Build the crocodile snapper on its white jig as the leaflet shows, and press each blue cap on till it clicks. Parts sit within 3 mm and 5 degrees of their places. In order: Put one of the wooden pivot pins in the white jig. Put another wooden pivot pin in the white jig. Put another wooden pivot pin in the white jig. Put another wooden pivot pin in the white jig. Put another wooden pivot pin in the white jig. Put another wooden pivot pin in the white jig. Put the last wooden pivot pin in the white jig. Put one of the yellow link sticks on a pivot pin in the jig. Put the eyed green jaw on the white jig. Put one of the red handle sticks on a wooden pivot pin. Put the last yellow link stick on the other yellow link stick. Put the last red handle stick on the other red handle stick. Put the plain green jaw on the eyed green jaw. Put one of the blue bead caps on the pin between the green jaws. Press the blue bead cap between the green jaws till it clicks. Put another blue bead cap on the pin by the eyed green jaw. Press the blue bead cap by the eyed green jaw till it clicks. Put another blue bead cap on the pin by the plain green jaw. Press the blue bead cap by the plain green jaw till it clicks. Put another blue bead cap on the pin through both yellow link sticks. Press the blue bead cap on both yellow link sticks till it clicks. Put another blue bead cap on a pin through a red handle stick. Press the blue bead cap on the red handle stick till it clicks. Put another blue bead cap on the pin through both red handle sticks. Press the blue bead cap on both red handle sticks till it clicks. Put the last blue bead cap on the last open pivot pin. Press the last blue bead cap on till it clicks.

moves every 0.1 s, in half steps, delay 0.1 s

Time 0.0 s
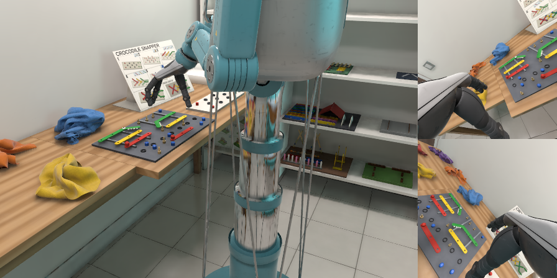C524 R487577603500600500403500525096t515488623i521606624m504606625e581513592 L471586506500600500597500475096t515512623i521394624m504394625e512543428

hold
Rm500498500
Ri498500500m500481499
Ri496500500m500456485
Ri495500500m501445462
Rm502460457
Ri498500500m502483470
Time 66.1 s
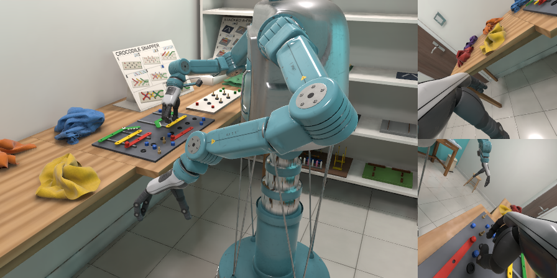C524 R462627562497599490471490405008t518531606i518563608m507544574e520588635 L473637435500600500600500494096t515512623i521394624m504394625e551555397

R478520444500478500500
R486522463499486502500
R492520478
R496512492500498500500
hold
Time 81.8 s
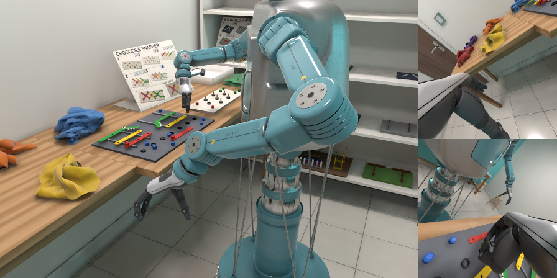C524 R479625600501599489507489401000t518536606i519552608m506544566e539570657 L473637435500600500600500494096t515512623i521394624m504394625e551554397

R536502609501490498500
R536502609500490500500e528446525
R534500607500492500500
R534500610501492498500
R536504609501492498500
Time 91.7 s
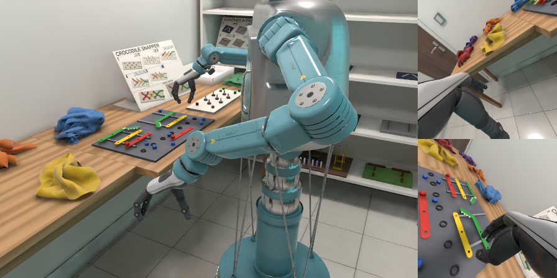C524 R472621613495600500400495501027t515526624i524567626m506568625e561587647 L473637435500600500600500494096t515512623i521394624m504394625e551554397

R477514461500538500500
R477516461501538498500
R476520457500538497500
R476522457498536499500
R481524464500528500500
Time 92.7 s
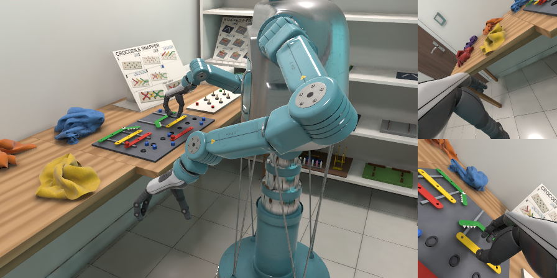C524 R463629598496600501411496546027t515526624i524567626m506568625e547605622 L473637435500600500600500494096t515512623i521394624m504394625e551554397

R500512503498500496500
R500524503498500493500
R499532502
R500532500498500499500
R500526500
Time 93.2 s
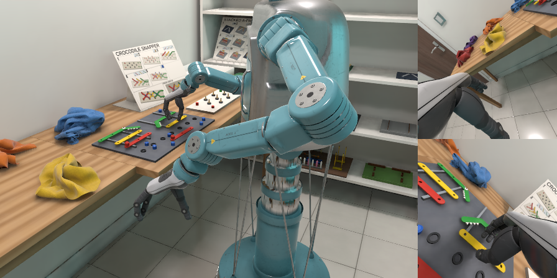C524 R463635598499600500411499546027t515526624i524567626m506568625e548605622 L473637435500600500600500494096t515512623i521394624m504394625e551554397

R500518500
R500510500
hold
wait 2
Rt500505500i500494500m500495500
hold
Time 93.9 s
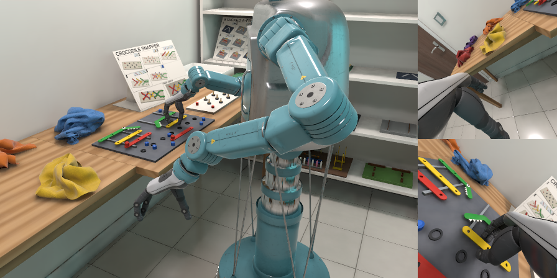C524 R464637598499600500411499546026t515526624i524567626m506568625e549606621 L473637435500600500600500494096t515512623i521394624m504394625e551554397

Rt500505500i500493500m500495500
Rt500504500i500493500m500495500
Rt500502500i500495500m500495500
Rt500500499i500499499m500498500
Rt500506498i499496498m500499499
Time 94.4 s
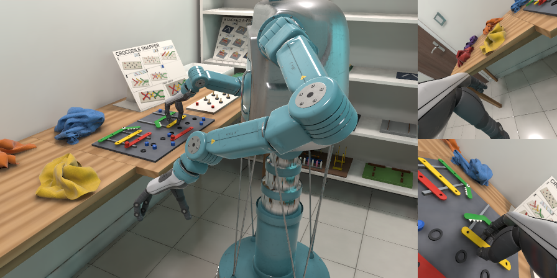C524 R464637598499600500411499546015t515530625i524559626m507560626e549606621 L473637435500600500600500494096t515512623i521394624m504394625e551554397

Rt501511497i499495498m500498498
R500494500
R500484500t501509498
R500468503m499497499
R501454508500498500500
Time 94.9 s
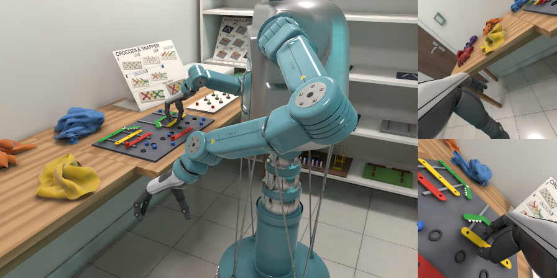C524 R464635598499600500411499546014t515531624i524559626m507561625e548605622 L473637435500600500600500494096t515512623i521394624m504394625e551554397

R506450528501494498500
R512456558501490498500
R517466583500484500500
R523478599498480499500
R528486602498476499500
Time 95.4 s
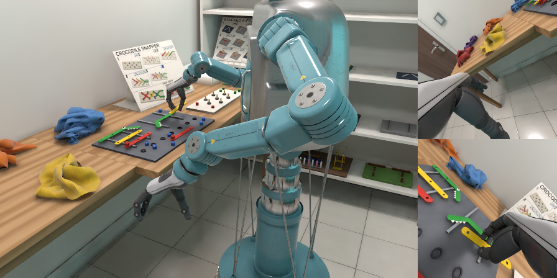C524 R466625609499600500408499539014t515531624i524559626m506561625e550600631 L473637435500600500600500494096t515512623i521394624m504394625e551554397

R531494602500474500500
R536498601500472500500
R540498600500472500500
R544498598500472500500
R551500596500470500500
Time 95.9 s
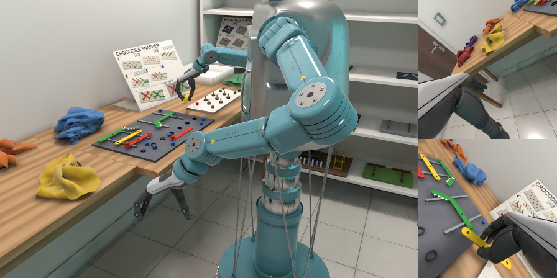C524 R476623638500600500401500514014t515531624i524559626m506561625e572578650 L473637435500600500600500494096t515512623i521394624m504394625e551554397

R558500591500470500500
R563500587500472500500
R569502584501472498500
R574504580501474498500
R573506575500476500500
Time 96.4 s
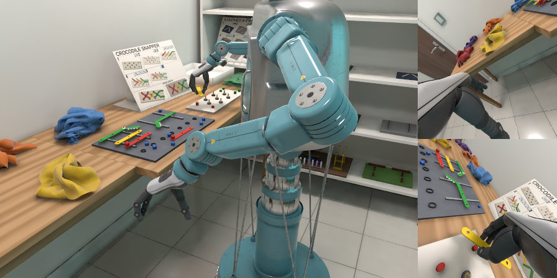C524 R492623662500600500401500488014t515531624i524559626m506561625e586568651 L473637435500600500600500494096t515512623i521394624m504394625e551554397

R570512567500478500500
R562518558501480498500
R552522544501486498500
R536524532501490498500
R520526516
